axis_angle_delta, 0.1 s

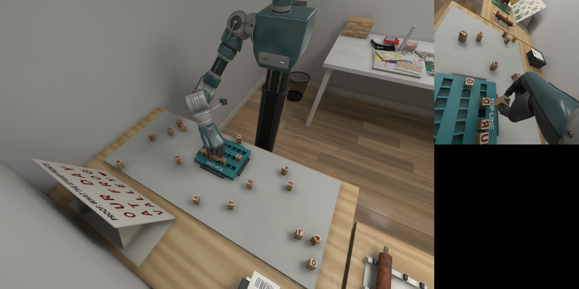R 515 -26 943, 0 0 -100, 46 89 0, 6, tips 15 32 125, 16 62 125, 6 44 63, -10 41 56, -22 41 51. Base. Camera 949 267 1572, -56 -38 -74, -52 85 -4

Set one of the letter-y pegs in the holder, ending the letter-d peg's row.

position: -1.6 5.0 -1.6; rotation: 0.03 -0.01 1.00 20.0; gripper: 0.0; thumb: 0.1 1.3 -0.4; index: 0.2 -1.2 -0.4; middle: 0.0 0.1 0.0; ring: 0.0 0.2 -0.1; little: 0.0 0.1 -0.1
